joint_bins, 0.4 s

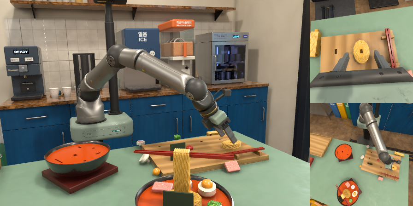R joints -16 58 23 61 15 47 110, 645 436 921, 3 57 -82, 100 -5 0, 68. Torso joints 499. Base. Camera 1393 -101 1224, -93 32 -19, 33 94 -3

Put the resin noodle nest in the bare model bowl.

127 130 128 125 128 129 128 158 128 128 128 128
